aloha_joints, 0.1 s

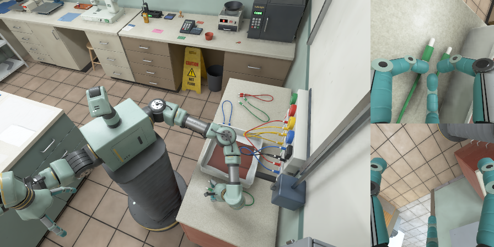R joints 164 69 -107 123 -109 161 117, 218 -346 440, 0 0 -100, 57 82 0, 142, tips 0 -82 147, 71 41 147, -71 41 147. L joints 83 29 -108 72 151 -119 74, 446 225 28, -57 7 -82, -81 11 58, 15, tips 0 16 131, 13 -7 130, -13 -7 130. Torso joints 435. Base. Camera 679 -77 1132, -50 35 -79, 66 75 -8
[1.442, 0.499, -1.880, 1.250, 2.637, -2.082, 1.291, 0.10, 0.000, 0.016, 0.131, 0.013, -0.007, 0.130, -0.013, -0.007, 0.130, 2.859, 1.208, -1.869, 2.149, -1.899, 2.815, 2.039, 1.00, 0.000, -0.082, 0.147, 0.071, 0.041, 0.147, -0.071, 0.041, 0.147, 0.435, 0.000, 0.000, 0.000]

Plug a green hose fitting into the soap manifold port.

[1.427, 0.490, -1.877, 1.234, 2.622, -2.079, 1.276, 0.14, 0.000, 0.018, 0.132, 0.016, -0.009, 0.133, -0.016, -0.009, 0.133, 2.859, 1.208, -1.869, 2.149, -1.899, 2.815, 2.038, 1.00, 0.000, -0.082, 0.147, 0.071, 0.041, 0.147, -0.071, 0.041, 0.147, 0.435, 0.000, 0.000, 0.000]
